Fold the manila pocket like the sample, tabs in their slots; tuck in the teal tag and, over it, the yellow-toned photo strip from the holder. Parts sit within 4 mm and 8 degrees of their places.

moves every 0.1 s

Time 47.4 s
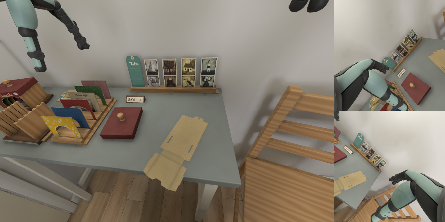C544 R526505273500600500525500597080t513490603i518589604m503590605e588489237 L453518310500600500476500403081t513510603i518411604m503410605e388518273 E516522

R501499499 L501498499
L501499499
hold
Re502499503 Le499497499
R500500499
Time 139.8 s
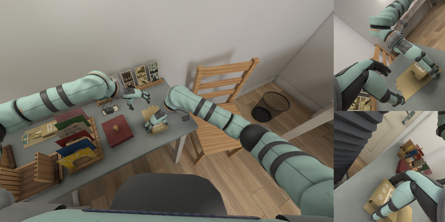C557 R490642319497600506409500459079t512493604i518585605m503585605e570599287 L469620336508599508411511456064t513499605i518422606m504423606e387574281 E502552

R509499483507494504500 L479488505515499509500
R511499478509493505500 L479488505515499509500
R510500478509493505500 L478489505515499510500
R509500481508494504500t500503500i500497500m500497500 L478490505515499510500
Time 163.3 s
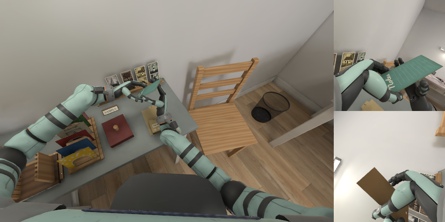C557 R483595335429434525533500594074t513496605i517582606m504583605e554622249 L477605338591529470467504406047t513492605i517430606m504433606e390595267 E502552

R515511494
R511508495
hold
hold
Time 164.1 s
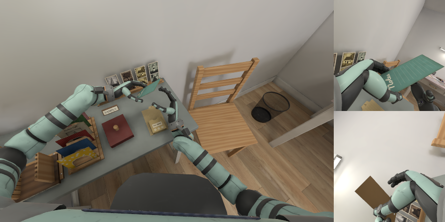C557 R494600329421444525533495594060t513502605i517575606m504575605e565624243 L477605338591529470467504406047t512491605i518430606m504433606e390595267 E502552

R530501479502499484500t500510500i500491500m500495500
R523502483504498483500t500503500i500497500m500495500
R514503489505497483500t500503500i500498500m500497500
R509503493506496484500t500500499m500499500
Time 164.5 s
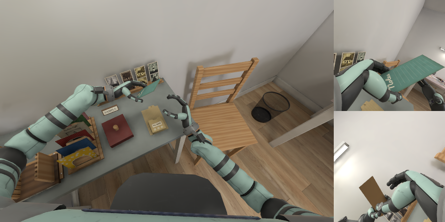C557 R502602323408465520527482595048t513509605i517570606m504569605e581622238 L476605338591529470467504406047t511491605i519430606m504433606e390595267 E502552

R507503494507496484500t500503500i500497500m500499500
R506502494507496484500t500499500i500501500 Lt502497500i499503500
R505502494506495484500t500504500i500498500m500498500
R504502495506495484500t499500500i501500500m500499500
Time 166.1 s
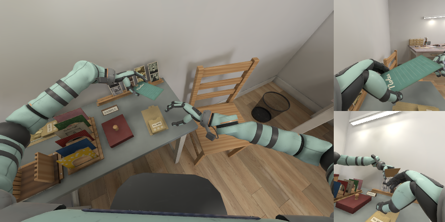C557 R504613316417555493458446573046t513510605i518568606m504569605e613589267 L473607348562572468440517422047t513491605i518430606m504433606e393585281 E502552

R497504496509491487500 L498500507509506511500
R497504496509490488500 L499500507509506511500
R497504496510490488500 L499500508509506510500
R497505496510490488500 L499502507509506510500
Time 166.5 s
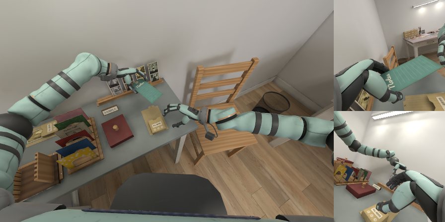C557 R503616314430571491438446557046t513510605i518568606m504569605e613578278 L472609352546585474430517430047t513491605i518430606m504433606e395581286 E502552

R496505496510489489500 L499502506510506510500
R496505496510489489500 L499503506510507510500
R496506496510488490500 L499505506509507511500
R495506496510488490500 L500507506509506511500
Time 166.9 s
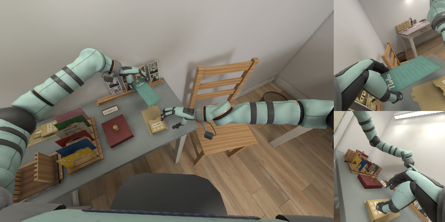C557 R502620313443582492422449536046t513510605i518568606m504569605e609567287 L471612355530594483421514440047t513491605i518430606m504433606e397579290 E502552

R495506496509488491500i499500500 L501508505509506510500
R495506496509487492500 L502511504509506510500
R495506497510487492500 L502514504509506510500t499497500
R495506496510487491500 L503516504509506510500
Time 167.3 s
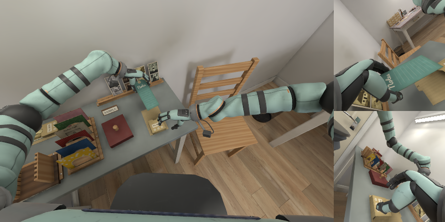C557 R500624312455589495411456512046t513510605i517568606m504569605e601558295 L471618358514599494414509450047t512491605i518430606m504433606e400579292 E502552

R495507496510487491500 L504517503509507510500
R495507496510487492500 L503518502508506509500
R495506496510487492500 L503519501506505507500
R495506496510487492500 L503517499502503504500
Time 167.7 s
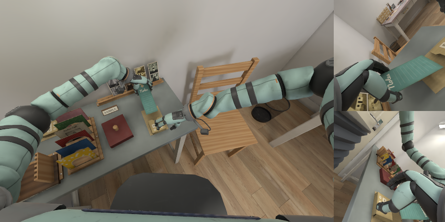C557 R498628311467594502406468488046t513510605i517568606m504569605e591550301 L472627360502600503409503458047t512491605i518430606m504433606e404582293 E502552

R495507495510487492500 L502515496498502501500
R495507495510487492500 L502514495495501499500
R495507496510487491500 L502512495494500498500
R495507496510487491500 L501506497
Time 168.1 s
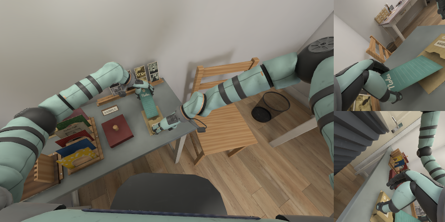C557 R496632309478597511408483465046t513510605i517568606m504569605e580543306 L473633358503600496409501459047t512491605i518430606m504433606e407585293 E502552

R495507495510488492500 L500501498
R495508496509488493500
R495510497508489493500
R497511499505493495500 Lt501497500
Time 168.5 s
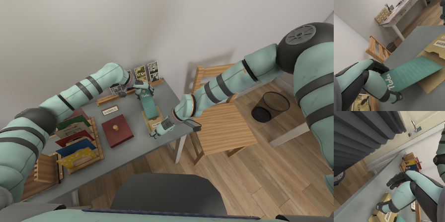C557 R494636309485597520414497449046t513510605i517568606m504569605e567538308 L473634358503600496409501459047t512491605i518430606m504433606e407585293 E502552

R498511501503497498500
R499511502
R499511502
R499507502500500500500
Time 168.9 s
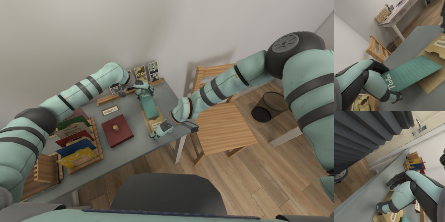C557 R493642310486597522415500447046t513510605i517568606m504569605e564542308 L473634358503600496409501459047t512491605i518430606m504433606e407585293 E502552

R499503503
hold
R500499500
hold
L501498499
hold
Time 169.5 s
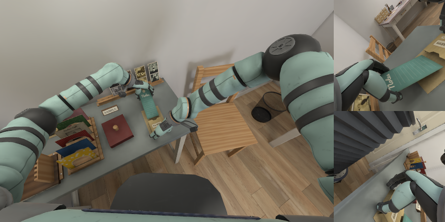C557 R493642311486597522415500447046t513510605i517568606m504569605e563543309 L473633358503600496409501459047t512491605i518430606m504433606e407585293 E502552

L502502497499500499500
L503505495499499498500
L504505493498499498500
L505504491497500498500
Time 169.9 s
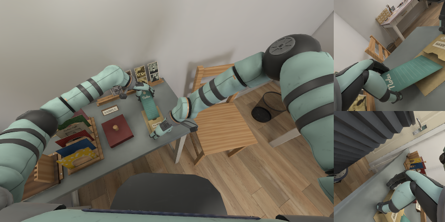C557 R493642311486597522415500447046t513510605i517568606m504569605e563543309 L474636356506600494409503458047t512491605i518430606m504433606e407586292 E502552

L505506489495500498500
L505507488493500497500
L506508487492500496500
L506509486491500496500t501498500
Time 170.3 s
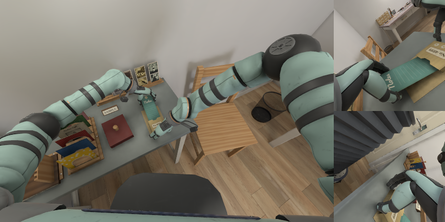C557 R493642311486597522415500447046t513510605i517568606m504569605e563543309 L476639352509599486409503458047t512491605i518430606m504433606e408589291 E502552

L505507486493500497500t500499500i500501500
L506503486496500498500t500501500i500499500m500499500
L507500486t500501500i500498500m500498500
L506499486t500502500i500498500m500497500
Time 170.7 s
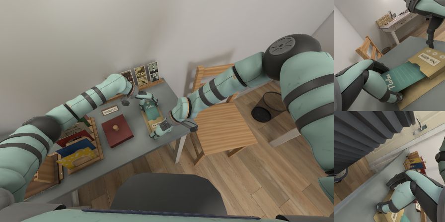C557 R493642311486597522415500447046t513510605i517568606m504569605e563543309 L479642345513596477409503458049t512492605i518429606m504432606e408591289 E502552

L505499487t500503500i500498500m500497500
L504499489i500498500
L504498491
L504498493t500502500i500498500m500495500
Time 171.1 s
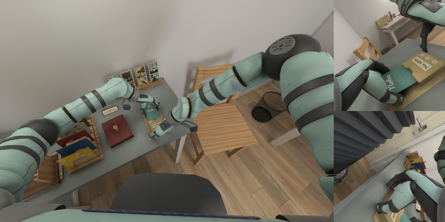C557 R493642311486597522415500447046t513510605i517568606m504569605e563543309 L480642341513597478409503458054t512495605i518427606m504430606e406592287 E502552

L503498495t500506500i500494500m500490500
hold
Lm500495500
hold
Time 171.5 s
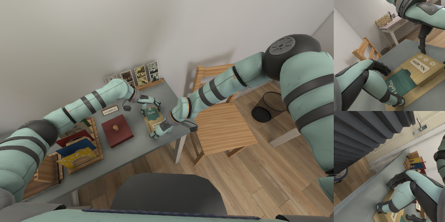C557 R493642311486597522415500447046t513510605i517568606m504569605e563543309 L481642340513596477409503458067t512501605i518421606m504420606e406592287 E502552

hold
hold
L500485500
L500471501502500502500t501498500i500502500m500502500
L499469506508500505500i500501500m500500499
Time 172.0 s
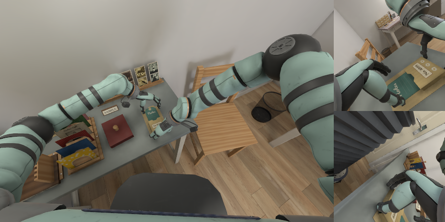C557 R493642311486597522415500447046t513510605i517568606m504569605e563543309 L481634341511597480409502458066t512500605i518422606m504421606e404589288 E502552

L498473510514500507500t501496500i500502500m500501499
L497478513516500508500t500498500i500502500m500503500
L497482513516499508500t500496500m500502500
L497484513516499508500t500499500m500502500
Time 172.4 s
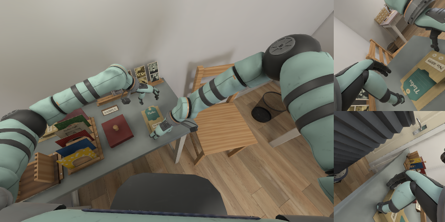C557 R493642311486597522415500447046t513510605i517568606m504569605e563543309 L479626347499600504410501457060t513496605i518424606m504423605e402583290 E502552

L498484513516500508500t500497500i500501500
L498484513516500508500t500501500m500501500
L497485512516499508500
L497486513516499508500
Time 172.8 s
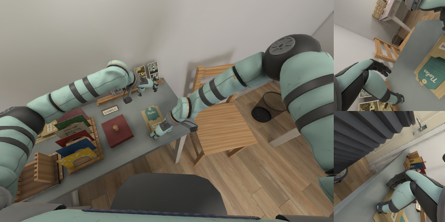C557 R493642311486597522415500447046t513510605i517568606m504569605e563543309 L477619354487595528410501457059t513496605i518424606m504424605e401581291 E502552

L497487514516499508500
L497489514516499508500
L497490514517500509500
L497492514517500509500
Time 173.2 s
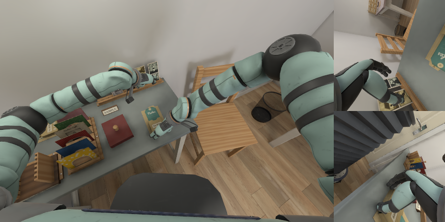C557 R493642311486597522415500447046t513510605i517568606m504569605e563543309 L475615362475583551410500456060t513497605i518424606m504424605e403581292 E502552

L497494515516499508500
L496497516516499508500
L496499516516499508500
L496500517517499508500
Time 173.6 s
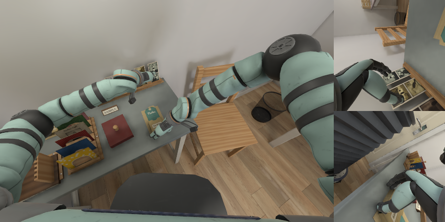C557 R493642311486597522415500447046t513510605i517568606m504569605e563543309 L472613371465565568411500455060t513497605i518424606m504424605e405585291 E502552

L496501517517499508500
L496502516516500508500
L496501515514500507500
L499499508509500504500
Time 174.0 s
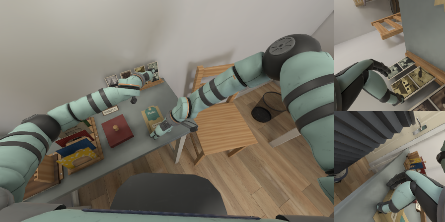C557 R493642311486597522415500447046t513510605i517568606m504569605e563543309 L470614378459546579411500454060t513497605i518424606m504424605e408589290 E502552

L500499501
hold
hold
L496502506500499501500
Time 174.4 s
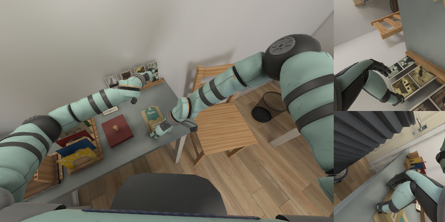C557 R493642311486597522415500447046t513510605i517568606m504569605e563543309 L470614379459543580411500454060t513497605i518424606m504424605e408590290 E502552

L492506513
L492506514
L494505512
L496503509
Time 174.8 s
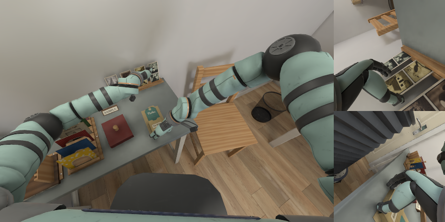C557 R493642311486597522415500447046t513510605i517568606m504569605e563543308 L467618385458543580411499454060t513497605i518424606m504424605e410589291 E502552

L497502506
L497501504
L498501504
L499500502
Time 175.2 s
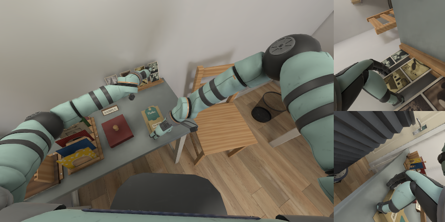C557 R493642311486597522415500447046t513510605i517568606m504569605e563543309 L465619387458543580411499454059t513497605i518424606m504425605e410589292 E502552

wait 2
Lt500498500i500502500m500503501
Lt500492500i500507500m500508500
Lt500489500i500511500m500512500
Lt500489500i500511500m500512500
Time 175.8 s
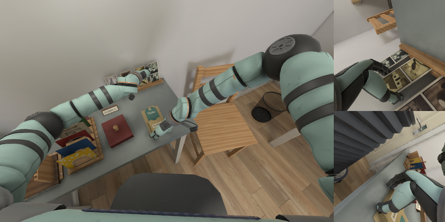C557 R493642311486597522415500447046t513510605i517568606m504569605e563543309 L465619387458543580411499454048t513492605i518430606m504432605e410589292 E502552

Lt500499500i500499500m500498500
Li500497500m500495500
hold
Lt500496500i500504500m500503500
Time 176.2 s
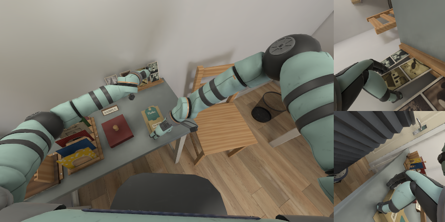C557 R493642311486597522415500447046t513510605i517568606m504569605e563543309 L465619387458543580411499454047t513490605i518430606m504431605e410589292 E502552

hold
Lt500498500i500501500m500502500
L500498499t500501500i500499500m500505500
Lm500505500
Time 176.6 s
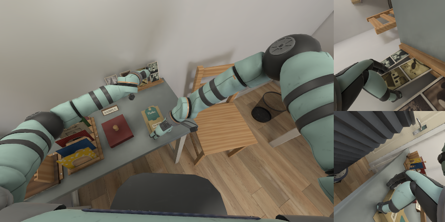C557 R493642311486597522415500447046t513510605i517568606m504569605e563543309 L465619387458543580411499454043t513489605i518431606m504435605e410589292 E502552

Lm500505500
Lt500496500i500503500m500499500
hold
Lt500495499i500504499m500498499
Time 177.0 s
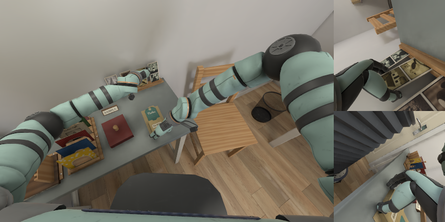C557 R493642311486597522415500447046t513510605i517568606m504569605e563543309 L465619387458543580411499454041t513488605i518431606m504438605e410589292 E502552

Lm500501499
Lm500501500
Lt500497500
hold
hold
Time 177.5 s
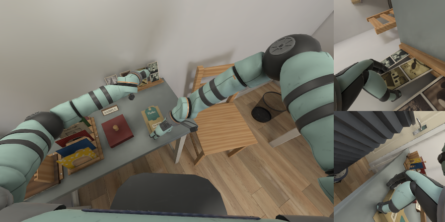C557 R493642311486597522415500447046t513510605i517568606m504569605e563543309 L465619387458543580411499454038t512486604i518432605m504438605e410589292 E502552

L502484497
L502472495499500499500e493486506
L503473489495500496500e490482506
L504480482490501494500e488483504
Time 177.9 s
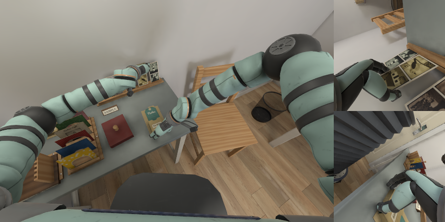C557 R493642311486597522415500447046t513510605i517568606m504569605e563543308 L466610384460549578411500454038t512486604i518432605m504438605e407584293 E502552

L504489480486502492500
L504499480484502491500
L504503480484502491500
L504504480484502491500
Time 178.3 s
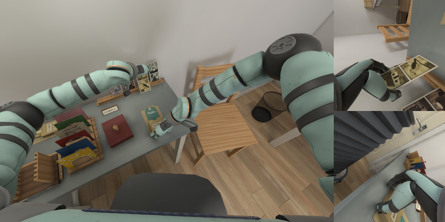C557 R493642311486597522415500447046t513510605i517568606m504569605e563543309 L468610375470570565410502457038t512486604i518432605m504438605e402578293 E502552

L503506481484502491500
L504508482483502491500
L504510483483502491500
L504512484483501492500
